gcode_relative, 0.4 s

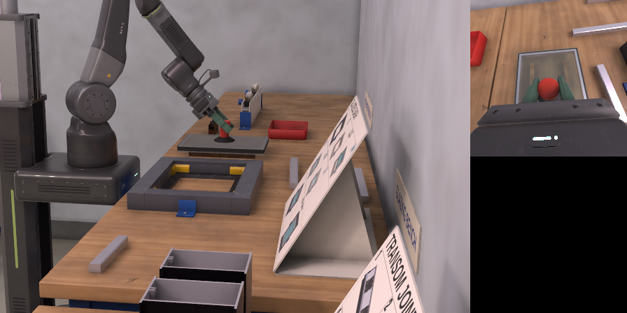R 433 165 82, 71 1 -70, 1 -100 0, 37. Base. Camera 731 -1943 495, -13 96 -23, 99 13 1

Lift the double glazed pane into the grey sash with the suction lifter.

G91 G1 X1.3 Y0.3 Z25.5 A0.0 B0.0 C0.0 S0.2
